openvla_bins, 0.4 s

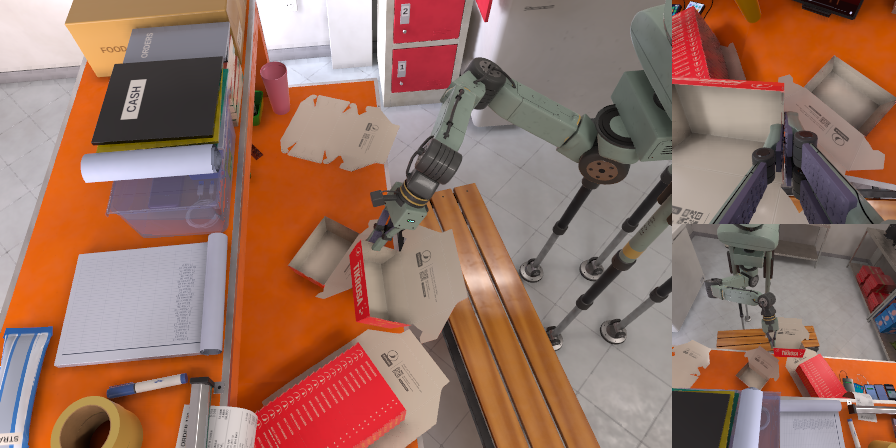R 93 41 1106, -42 65 63, -19 -74 64, 0. Camera 1230, -6 -52 -85

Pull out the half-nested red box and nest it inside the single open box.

108 84 150 128 187 133 0
